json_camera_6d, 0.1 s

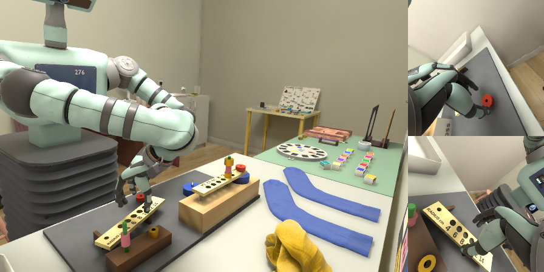R -156 154 548, -4 97 25, -92 -14 36, 52, tips 13 7 105, 20 72 106, 5 72 105. L -176 139 677, -5 97 25, 35 -22 91, 27, tips 12 -12 105, 13 -67 106, 5 -37 62. Camera 369, 4 -97 -25
{"right": {"position": [-0.156, 0.154, 0.548], "rotation": [-0.381, 0.217, -0.899, -0.923, -0.136, 0.359], "gripper": 0.052, "thumb": [0.013, 0.007, 0.105], "index": [0.020, 0.072, 0.106], "middle": [0.005, 0.072, 0.105]}, "left": {"position": [-0.176, 0.139, 0.677], "rotation": [-0.936, -0.131, 0.327, 0.349, -0.222, 0.910], "gripper": 0.027, "thumb": [0.012, -0.012, 0.105], "index": [0.013, -0.067, 0.106], "middle": [0.005, -0.037, 0.062]}}

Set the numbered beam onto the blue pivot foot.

{"right": {"position": [-0.157, 0.164, 0.550], "rotation": [-0.381, 0.217, -0.899, -0.924, -0.135, 0.359], "gripper": 0.052, "thumb": [0.013, 0.008, 0.105], "index": [0.020, 0.072, 0.106], "middle": [0.005, 0.071, 0.105]}, "left": {"position": [-0.177, 0.148, 0.680], "rotation": [-0.936, -0.131, 0.327, 0.349, -0.222, 0.910], "gripper": 0.027, "thumb": [0.012, -0.012, 0.105], "index": [0.013, -0.067, 0.106], "middle": [0.005, -0.037, 0.062]}}
